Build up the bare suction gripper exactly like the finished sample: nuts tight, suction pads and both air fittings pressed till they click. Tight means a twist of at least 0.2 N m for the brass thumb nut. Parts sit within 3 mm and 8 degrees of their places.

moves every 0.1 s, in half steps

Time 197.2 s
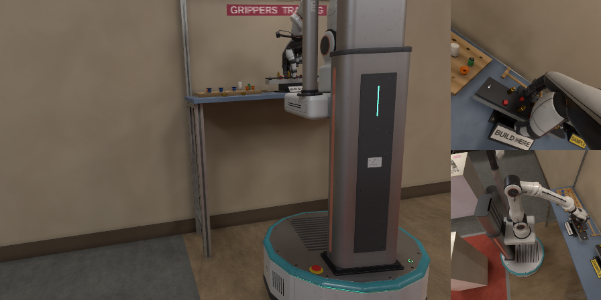C512 R587497700508600503487498599082t520527678i530627678m505632680r486553584l470553578e609383578

hold
Ri500498500
Rm500495500
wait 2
R502490496
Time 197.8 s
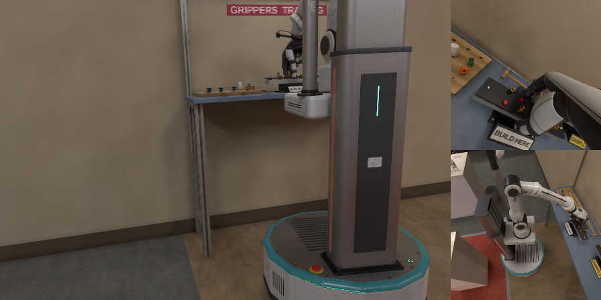C512 R587497700508600503486498599077t520528679i530625678m505628680r486553584l470553578e609383577

R502472496
R501446498t500502499
R501432498t501505499i500501500
R501442498t501506498
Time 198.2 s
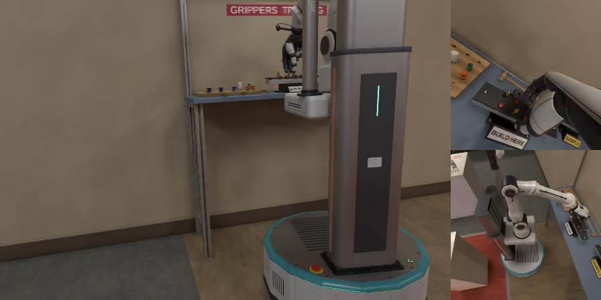C512 R587488700508600502487499599073t521530678i530625678m505624681r486553584l470553578e610384573

R500456500
R500478500t500503499
hold
hold
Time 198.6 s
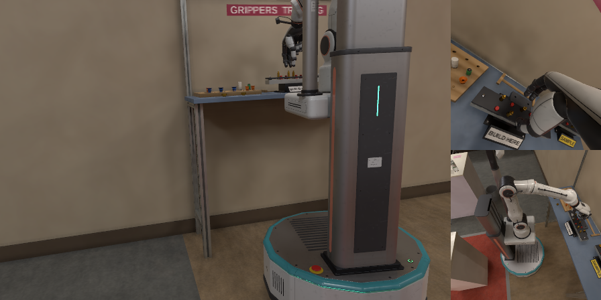C512 R587482700508600502487499599068t521535677i530625678m505624681r486553584l470553578e610384571

hold
Rt510498500i500489500m500491498
Rt510501500i501485500m500485499
Ri501486500m499487499
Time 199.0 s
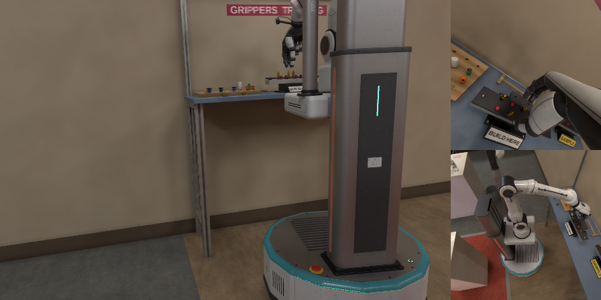C512 R587482700508600502487499599057t530535677i530614678m505613679r486553584l470553578e610384571

Ri500488500m500484496
Ri500489500m502484496
Ri500489500m502484495
Ri500490499m501485494
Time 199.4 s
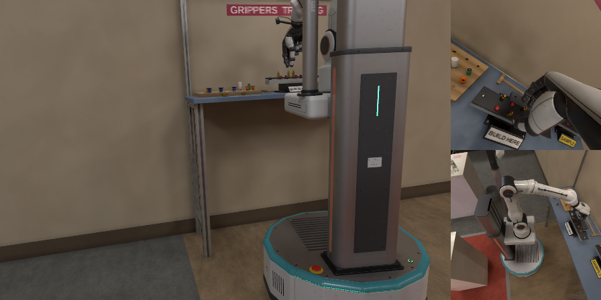C512 R587482700508600502487499599040t531536677i530600678m506594675r486553584l470553578e610384571

Ri499494500m500485494
Rm500486493
Rm501486492
Rm501487492
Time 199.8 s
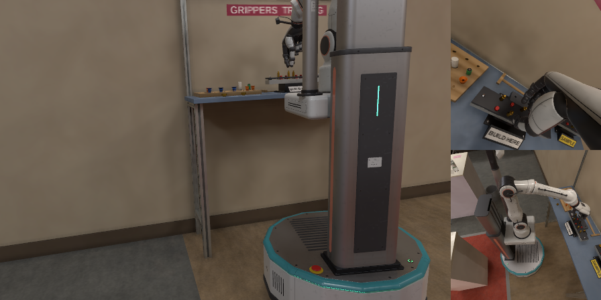C512 R587482700508600502487499599028t531536677i529596678m507576665r486553584l470553578e610384571

Rm500487491
R499498497m500488491
R488498493m500489490
R472498485500502500500m501489490
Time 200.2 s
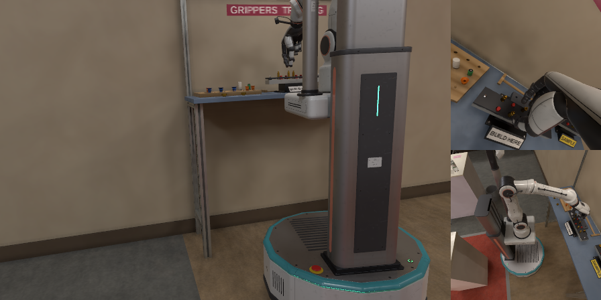C512 R585482699508600502487499599020t531536677i529596678m507560653r486553584l470553578e610384570

R451506474499506502500m500490489
R432514466500508504500m500490489
R421520460501508503500m500491489
R416522458501508503500m500492488
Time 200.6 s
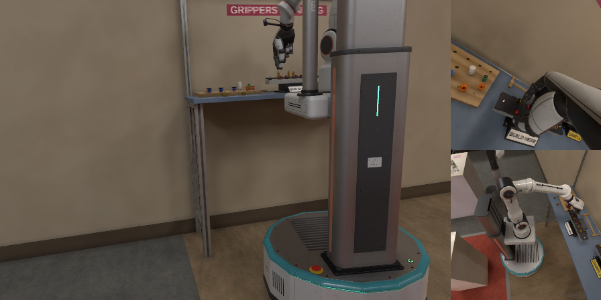C512 R570485691507600502493499600014t531536677i529596678m507548639r486553584l470553578e613384569

R414524457500508504500m500493488
R416524458497508505500m500493488
R414526457497508505500m500494488
R416526458500508504500m501496490
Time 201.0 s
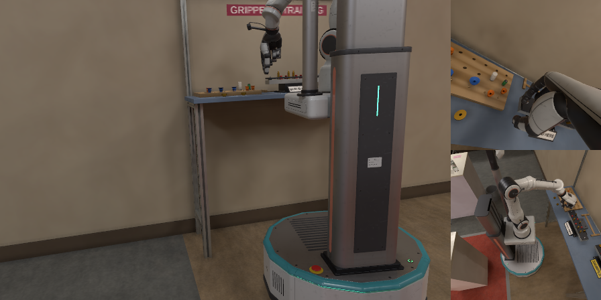C512 R551490682505600502500498600010t531536677i529596678m507539623r486553584l470553578e613384573

R416526458500508504500m500499492
R416528458497508505500m500501494
R418532459497508505500m500501495
R421536460497508505500m500502495
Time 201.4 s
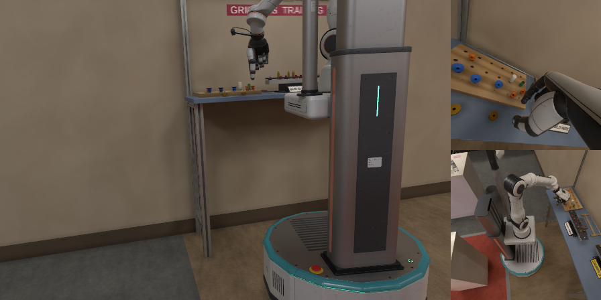C512 R532497672502600502506498600010t531536677i529596678m508540615r486553584l470553578e606383580

R432546466498506504500m500502495
R448554475498504504500m500502496
R472548485m500502496
R492538494498502504500m500502496
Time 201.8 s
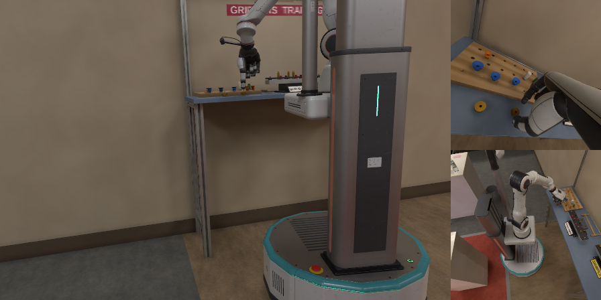C512 R522507667501600502510498600012t531536677i529596678m508542609r486553584l470553578e596385586

R501520498m500502496
Rm500502496
Rm500502496
Rm500503496
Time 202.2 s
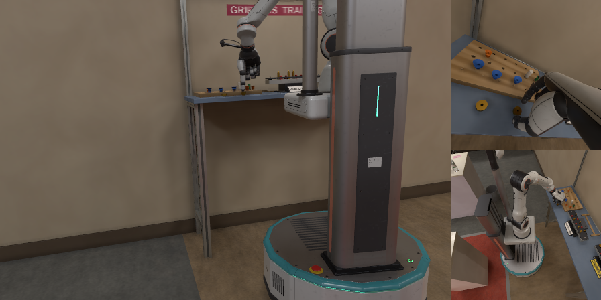C512 R522509667500600501510499599013t531536677i529596678m508545604r486553584l470553578e595385587

R503500499m500503496
R503510499m500503496
R504518502502498501500m500503496
R502522501m500503496
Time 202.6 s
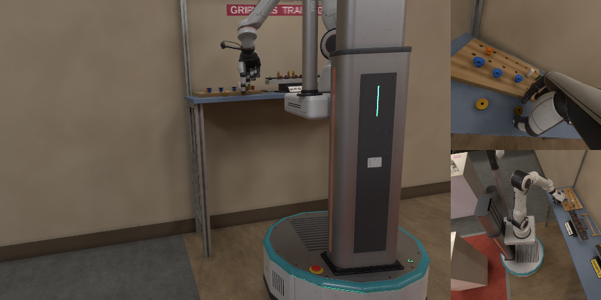C512 R522512668500600502509498600015t531536677i529596678m508549599r486553584l470553578e594385588

R503520499m500503496
R503514499m500503497
Rm500503497
Rm500503497
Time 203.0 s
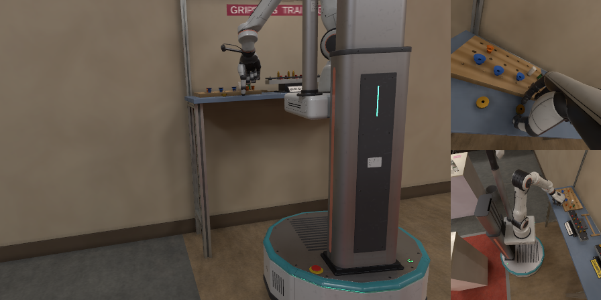C512 R522515668500600502509498600017t531536677i529596678m508553594r486553584l470553578e592386589

Rt500501500m500503497
Rt501501500i500491500m500503497
Rt502512500i501492500
Rt502517500i501492500
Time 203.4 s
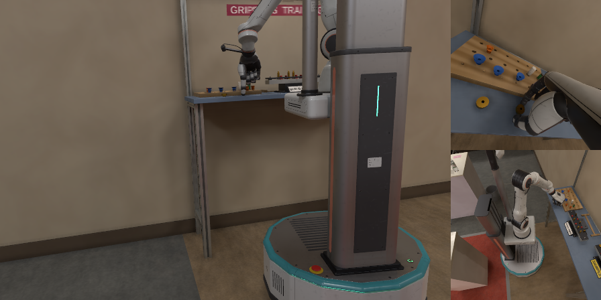C512 R522514668500600502509498600010t532541677i530588679m508557591r486553584l470553578e592386589

Rt502515500i500493500
Rt502509500i500493500
Rt503506499
Ri500492499
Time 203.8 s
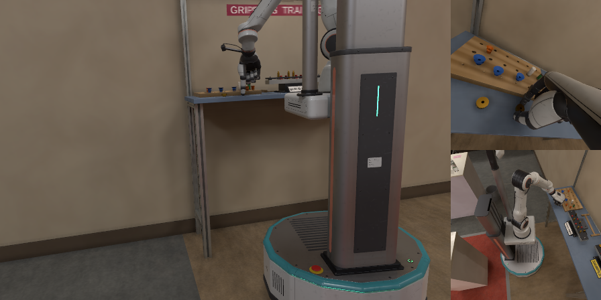C512 R522514668500600502509498600005t534546679i531588680m508557591r486553584l470553578e592386589

Ri500491499
Rt500507498
Rt498507498
Rt497507498
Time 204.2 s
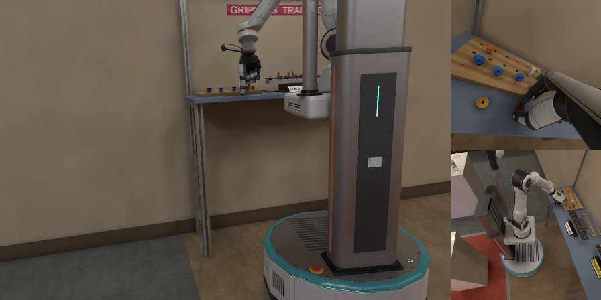C512 R522514668500600502509498600005t535546678i531587681m508557591r486553584l470553578e592386589

Rt496508498
hold
R503498499
R503484499
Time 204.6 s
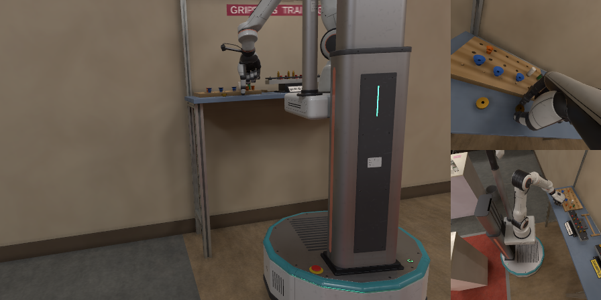C512 R522514668500600502509498600005t532546678i531588681m508557591r486553584l470553578e592386589

R503464499
R505436503500496500500
R513414509500492500500
R526410519500484500500
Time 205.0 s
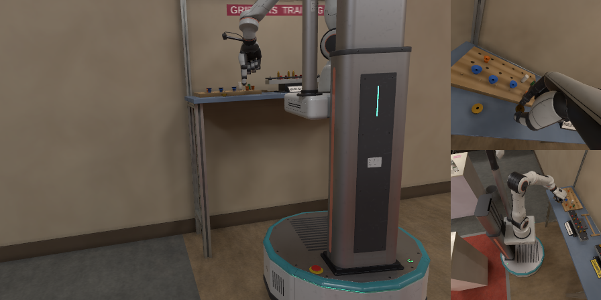C512 R524499669500600502505498600005t531546678i531588681m508557591r486553584l470553578e600384584

R538420527500474500500
R545444535500468500500
R548468537500468500500
R548482537500468500500
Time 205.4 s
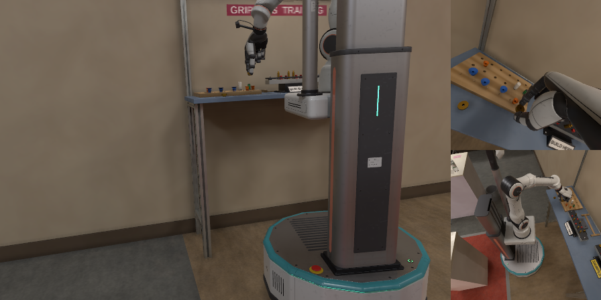C512 R534489677500600501481499598005t531546678i531588681m508557591r486553584l470553578e610383577

R549484535500466500500
R545486531500470500500
R541486529502474501500
R538488527502476501500
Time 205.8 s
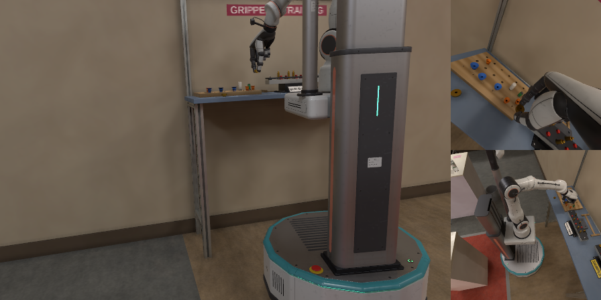C512 R542486683499600501460499592005t531546678i531588681m508557591r486553584l470553578e612384573

R536490526503476499500
R536492526503476499500
R536492526500478500500
R538490527500476500500
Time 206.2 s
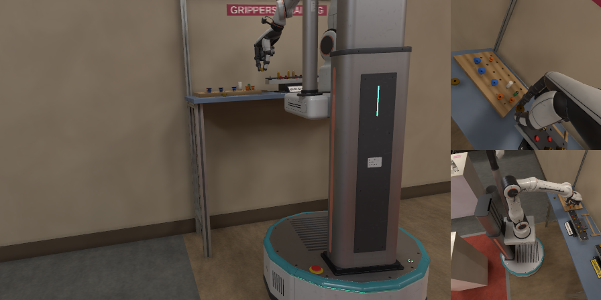C512 R550485689499600501445499583005t531546678i531588681m508557591r486553584l470553578e610383575

R539490530500474500500
R542498531500472500500
R544508532500470500500
R534518525502476501500
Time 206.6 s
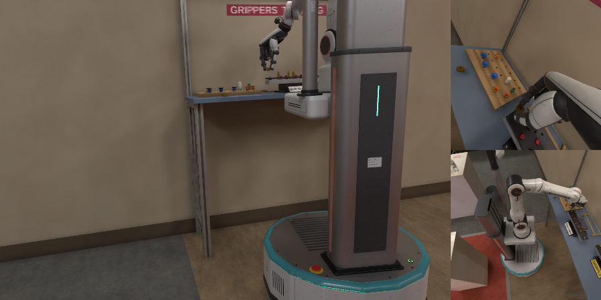C512 R558485696499600501428498570005t531546678i531588681m508557591r486553584l470553578e608383581

R520528513502486501500
R510526503500494500500
R504512500
hold
